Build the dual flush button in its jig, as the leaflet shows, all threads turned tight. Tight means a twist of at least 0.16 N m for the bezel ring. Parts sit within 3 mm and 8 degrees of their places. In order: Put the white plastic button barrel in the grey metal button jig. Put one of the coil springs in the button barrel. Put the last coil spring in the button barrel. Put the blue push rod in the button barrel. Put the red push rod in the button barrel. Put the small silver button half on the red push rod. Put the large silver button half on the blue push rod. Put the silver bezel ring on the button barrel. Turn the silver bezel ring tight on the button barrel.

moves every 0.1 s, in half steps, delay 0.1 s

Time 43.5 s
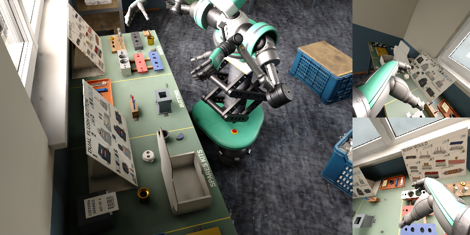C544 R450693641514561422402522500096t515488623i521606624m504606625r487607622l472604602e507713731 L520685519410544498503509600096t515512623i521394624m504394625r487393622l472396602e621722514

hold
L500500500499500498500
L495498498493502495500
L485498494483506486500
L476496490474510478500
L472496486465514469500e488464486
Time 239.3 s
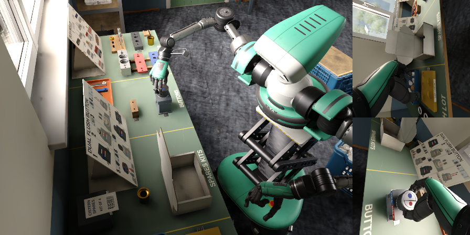C544 R486729536501600501452501412050t514513624i524578625m506578625r490540562l479540555e564671604 L563718369456581461577512438034t515487625i515419626m506457574r490460566l479461560e684689382

R501494497499584503500
R501496497499582503500r500501497l500501498e509428467
R501498497498582501500e494466481
R501498497498586501500e474500494
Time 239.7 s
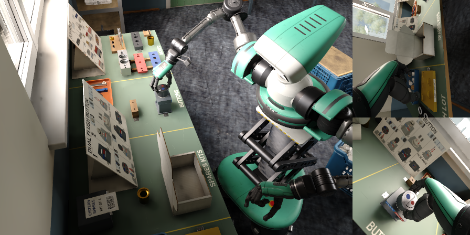C544 R486729536501600501410501455050t514513624i524578625m506577625r490540559l479540553e569655599 L564718369456581461577512438034t515487625i515419626m506457574r490460566l479461560e684689382

R499498498498596501500r499501498l500501499
R497498499498594501500
R499500498498582501500
R499500498500572500500t503521497i499490499r500502499
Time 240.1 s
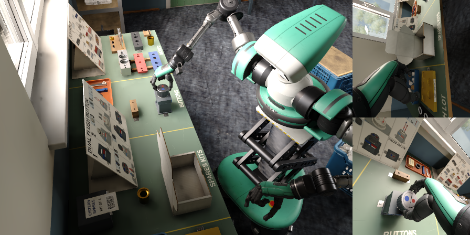C544 R486729536501600500401501516050t514512624i524578625m506577625r490542557l478541551e561656597 L564717369456581461577512438034t515487625i515419626m506457574r490460566l479461560e684688382

R500500500500568500500
R500502500499566498500e433542478
R500502500499566498500e435540474
R502502499501566497500e438528468
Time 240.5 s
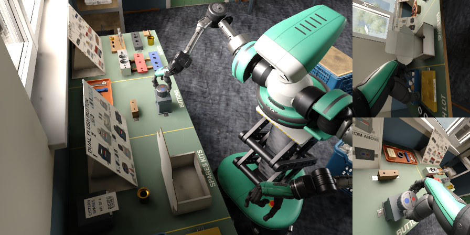C544 R486729536499600499420500560050t514512624i524578625m506577625r490543556l478542551e548664594 L564718369456581461577512438034t515487625i515419626m506457574r490460566l479461560e684689382

R500502500499566498500t506521497e451494458
R502502499499566498500
R502500499499566498500e470444439
R502500499499558498500t510520498m499490498e479444443
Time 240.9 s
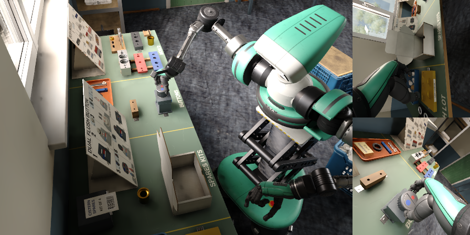C544 R486729536499600500454500589050t511513624i524578625m507578625r490543556l478542551e538663586 L564718369456581461577512438034t515487625i515419626m506457574r490460566l479461560e684689382

R501500497499544498500
R500500500500496500500t513520498m499489498e502502503
Re506516519
hold
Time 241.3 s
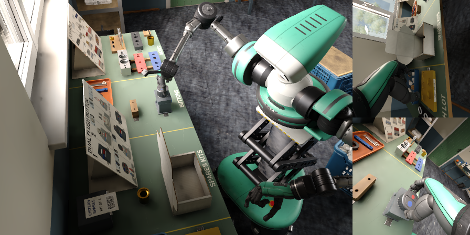C544 R486729536499600501471498596050t513513624i524578625m506579625r490543556l478542551e536658581 L564718369456581461577512438034t515487625i515419626m506457574r490460566l479461560e684689382

hold
hold
R499500498500500500500
hold
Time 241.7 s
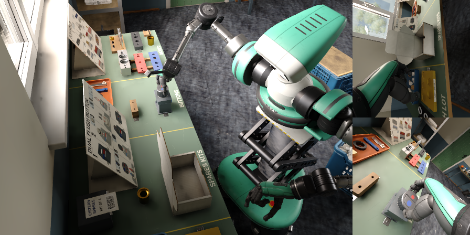C544 R486729536499600501470499595050t515513625i524578625m505578625r490543556l478542551e536658581 L564718369456581461577512438034t515487625i515419626m506457574r490460566l479461560e684688382

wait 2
Rt507519497
R498500501t503509499i499495499m500495499
R498500501499502498500t500499500i500501500m500500501
R498500501499504498500m500501500
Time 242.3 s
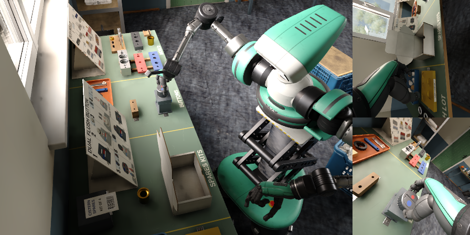C544 R486729536498600501469498595050t514513624i524578625m505578625r490543556l478542551e536658581 L564717369456581461577512438034t515487625i515419626m506457574r490460566l479461560e684688382

Rt501499500i500502500m500502500
R501498502t501498500i500502500m500502499
Rt501497500i500503500m500503500
Rt500494500i500507500m500507500r500500503l500499503
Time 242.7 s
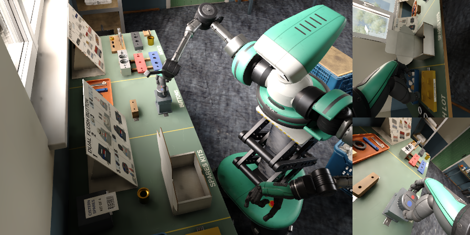C544 R485729536499600501471499596055t514510624i524580625m505581626r490543556l478542551e536658581 L563718369456581461577512438034t515487625i515419626m506457574r490460566l479461560e684688382

Rt500496500m501505500r500498506
Ri499504500r500499504l501497504
Rr500498505l501499504
Rt501500500r500499504l501499504
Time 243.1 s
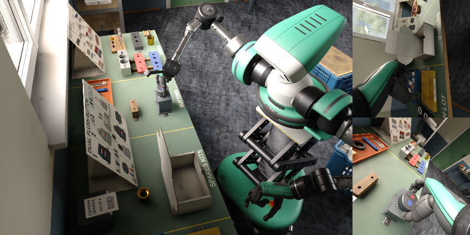C544 R485729536499600501471499596066t514506624i524587625m506587626r490542561l478540555e536658581 L564718369456581461577512438034t515487625i515419626m506457574r490460566l479461560e684688382

Rr500498503
R500488500r500500502l500500502e505488497
R500472500r500500502e512472493
R498454501501494502500l500500501e521466497
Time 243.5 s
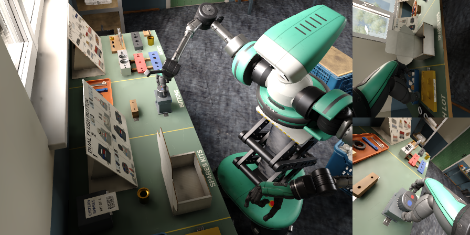C544 R485728536499600501471499596066t515506624i524587625m506587626r490540565l479539559e536657581 L563718369456581461577512438034t515487625i515419626m506457574r490460566l479461560e684688382

R496442505504484507500
R489440509508468514500
R481444515513450520500
R477448520516440525500e556508551
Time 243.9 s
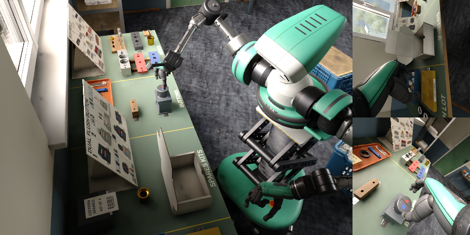C544 R483716537492600504457493590066t515506624i524587625m506587626r490540566l479539559e544653585 L564718369456581461577512438034t515487625i515419626m506457574r490460566l479461560e684688382

R476448523517436527500e568512556
R476448523519434526500e578510553
R473446522521434525500e589498544
R473446522524434523500e596486531
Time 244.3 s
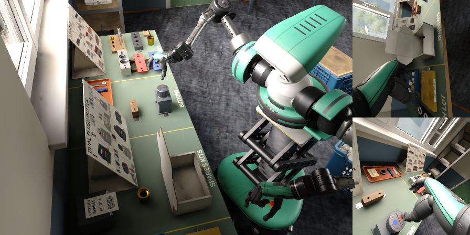C544 R478707541474596507428476565066t515506624i524587625m506587626r490540566l479539559e555654593 L563718369456581461577512438034t515487625i515419626m506457574r490460566l479461560e684689382

R474446524528436521500e595484522
R472446523531436519500e587488516
R472444523532438516500e576498512
R472444523534438515500e561512514
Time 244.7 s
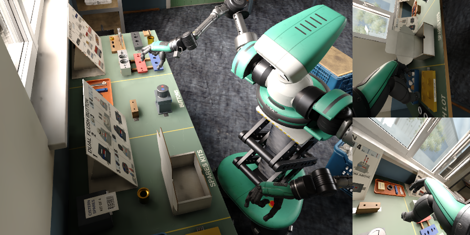C544 R472696545457590509412456520066t515506624i524587625m506587626r490540566l479539559e573652598 L564717369456581461577512438034t515487625i515419626m506457574r490460566l479461560e684688382

R470446524536440514500e541528520
R473454522533448514500e522532520
R480462518525458511500e512524514
R488474511516474507500e507514508
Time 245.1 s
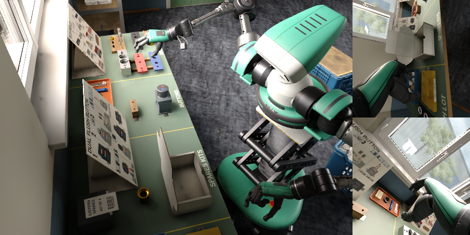C544 R466686550445583509419449473066t515506624i524587625m506587626r490540566l479539559e582656601 L564717369456581461577512438034t515487625i515419626m506457574r490460566l479461560e684688382

R494486506507488505500
R498498501
R500500500500500500500
hold
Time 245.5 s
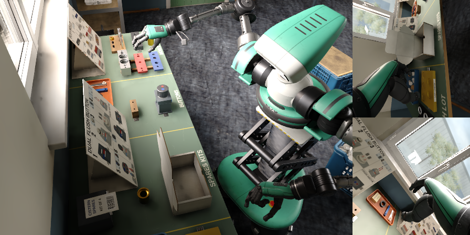C544 R464683551440580508425448459066t515506624i524587625m506587626r490540566l479539559e583658602 L564718369456581461577512438034t515487625i515419626m506457574r490460566l479461560e684688382

Ri500501500m500501500
R511518491499498489500t500498500i500503500m500503500e499498498
R528548480499492473500e493508504
R545576466499488457500e487512505
R554592458497486446500t500499500
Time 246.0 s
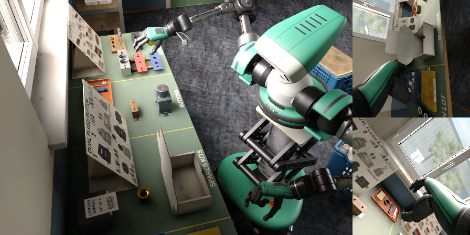C544 R467687549447585506421454458070t515505624i524589625m506589626r490540566l479539559e582658603 L564718369456581461577512438034t515487625i515419626m506457574r490460566l479461560e684688382

R560604455497484442500
R560606455497484442500
R552600462498486451500
R537588472497490463500
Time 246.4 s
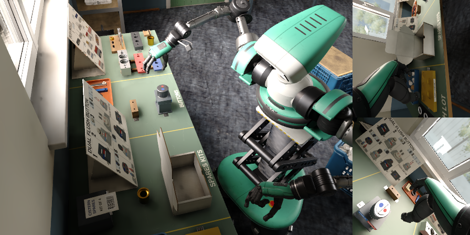C544 R480708540482598501415485450071t515504624i524590625m506590626r490540566l479539559e576660603 L564718369456581461577512438034t515487625i515419626m506457574r490460566l479461560e684689382

R521574484499494478500
R508560493
R502546499
R501538502
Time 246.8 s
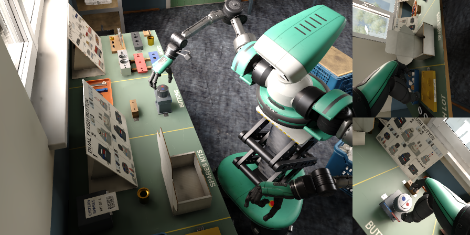C544 R486724536500600500416501446071t515504624i524590625m506590626r490540566l479539559e570662603 L563718369456581461577512438034t515487625i515419626m506457574r490460566l479461560e684689382

R500526500
hold
hold
hold
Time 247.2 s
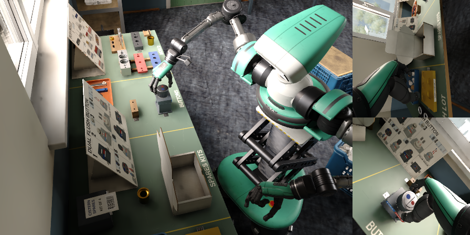C544 R486729536500600500416500446071t515504624i524590625m506590626r490540566l479539559e569662603 L564718369456581461577512438034t515487625i515419626m506457574r490460566l479461560e684689382

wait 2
R503500501t500505500i500495500m500495500
R504500500
Ri500495500m500495500
Rt500504500i500495500m500495500
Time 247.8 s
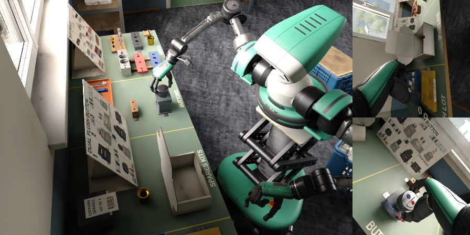C544 R486729536500600500416500446064t515507624i524586625m506586626r490540566l479539559e570662603 L564718369456581461577512438034t515487625i515419626m506457574r490460566l479461560e684689382

Rt500504500i500495500m500495500
Rt500504500i500495500m500495500
Rt500504500i500495500m500495500
Rt500499500i501500500m500494500
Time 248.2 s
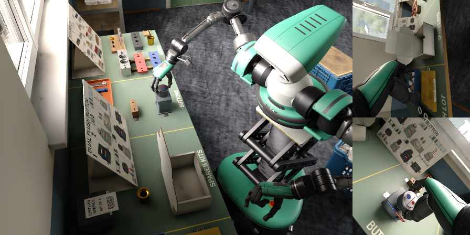C544 R486729536500600500416500446054t515511624i524581625m506580626r490540566l479539559e570662603 L563718369456581461577512438034t515487625i515419626m506457574r490460566l479461560e684689382

Rt500503500i500499500m500498499
Rt500509500i499497500m500497499r500500498l500500498
Rt501515498i499494499m500495498r500500497l501500497
Rt501513499
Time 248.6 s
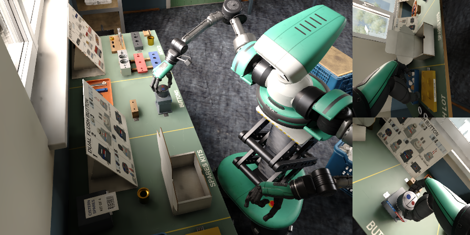C544 R486729536500600500416500446053t515512625i524580626m506579625r490540565l478539558e570662603 L563718369456581461577512438034t515487625i515419626m506457574r490460566l479461560e684689382

Rt501514498i500492499m500492498r500500497l501501497
Rr500500497
Rl500500498
R500498500500496500500r500500497l500500498
R502498499500494500500
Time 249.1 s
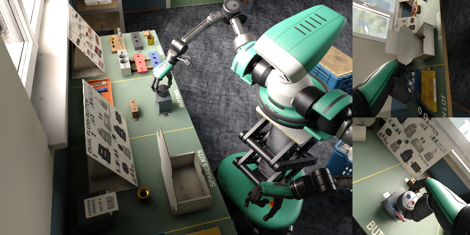C544 R486729536500600500416500446051t515513624i524579625m506579625r490540561l479540555e570662603 L563718369456581461577512438034t515487625i515419626m506457574r490460566l479461560e684689382

R500498500500492500500m500493499r500501497l500501498
R500498500500492500500
R500500500500492500500
R500500500500492500500r500501498l500501499
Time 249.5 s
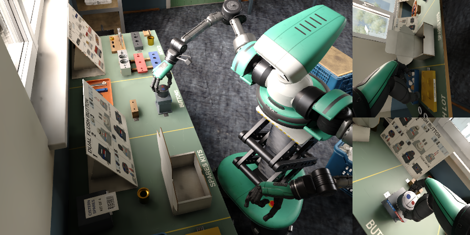C544 R486729536500600500419500441051t515513624i524579625m506579625r490541558l479540552e569663603 L563718369456581461577512438034t515487625i515419626m506457574r490460566l479461560e684689382

hold
hold
Rt499513499r499501499l500501499
hold
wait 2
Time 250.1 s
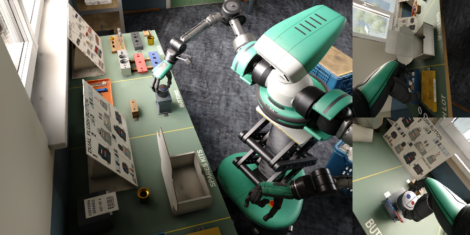C544 R486729536500600500421500439051t516513624i524579625m506579625r490543556l478542551e569664603 L563718369456581461577512438034t515487625i515419626m506457574r490460566l479461560e684689382

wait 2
Rt499508499i500496499m500496499
Rt500501500i500499500m500499500
Rt500499500i500501500m500501500
R500498500t500499500i500502500m500502500
Rt500498500i500502500m500502500
Rt500497500i500503500m500503500
Rt500493500i500507500m500507500r500499502l500499502
Rt499495500r500499503l500499503
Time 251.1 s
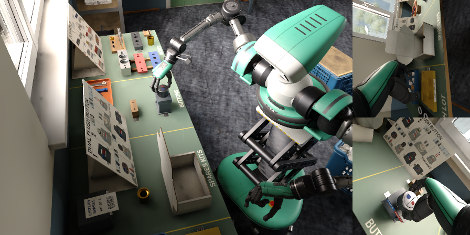C544 R486729536500600500421500439057t516510624i524582625m506582625r490543556l478542551e569664603 L564718369456581461577512438034t515487625i515419626m506457574r490460566l479461560e684689382

Rt499497500r500500505l500499504
Rt499500500m500502500r500500505l501498505
Rr500499503l501498504
Rr500500502l501500502
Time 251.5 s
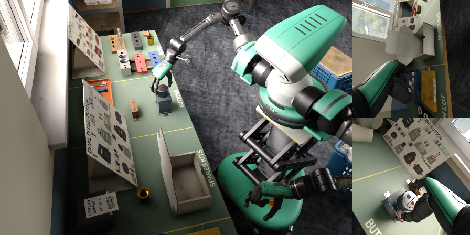C544 R486729536500600500421500439068t515505625i524588625m506588625r490542561l478541555e569664603 L564718369456581461577512438034t515487625i515419626m506457574r490460566l479461560e684689382

R500494500r500500502l500500502
R500480500r500500502
R500464500r500500502
R499452498499498503500l501500501
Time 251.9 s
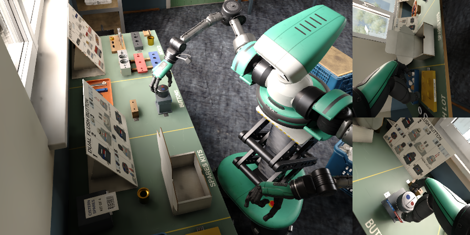C544 R486728536500600500421500438068t515505625i524588625m506588625r490541564l478540558e569664603 L563718369456581461577512438034t515487625i515419626m506457574r490460566l479461560e684689382

R492440491500494512500r500499501
R477424476500484528500r500499501
R467414461498476542500
R457414453499470551500
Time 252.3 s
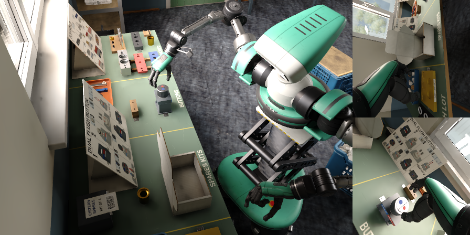C544 R484716534491600500425493435068t515505625i524588625m506588625r490541565l479540559e571664604 L564718369456581461577512438034t515487625i515419626m506457574r490460566l479461560e684689382

R452430447501466555500r500500501
R446456445504466553500
R450480448506468547500
R458494457507474537500
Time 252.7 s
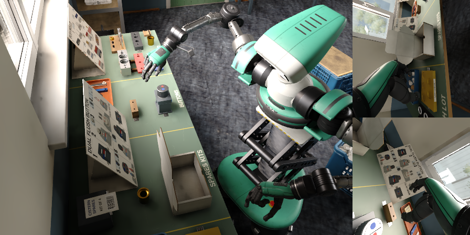C544 R471701522453588494452469418068t515505625i524588625m506588625r490540566l479540559e563670604 L564718369456581461577512438034t515487625i515419626m506457574r490460566l479461560e684689382

R470500471505482525500
R487500485501490513500
R497500495
hold
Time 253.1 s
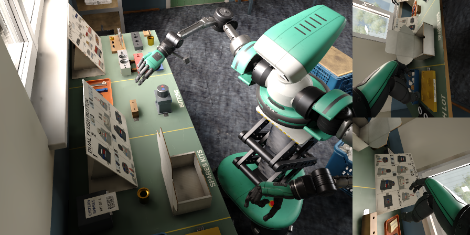C544 R466700516441580490466465413068t515505625i524588625m506588625r490540566l479540559e560673603 L563718369456581461577512438034t515487625i515419626m506457574r490460566l479461560e684689382

hold
hold
hold
hold
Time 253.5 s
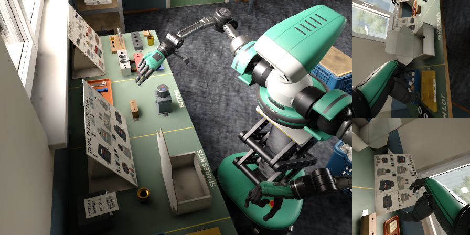C544 R466700516441580490467464413068t515505625i524588625m506588625r490540566l479540559e560673603 L564718369456581461577512438034t515487625i515419626m506457574r490460566l479461560e684689382

hold
hold
hold
hold
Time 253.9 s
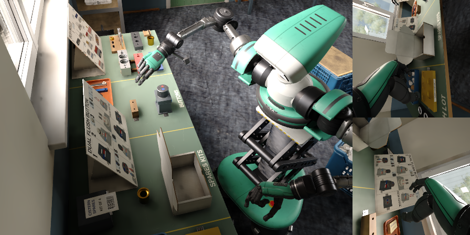C544 R466700516441580490467464413068t515505625i524588625m506588625r490540566l479540559e560673603 L564718369456581461577512438034t515487625i515419626m506457574r490460566l479461560e684689382

done
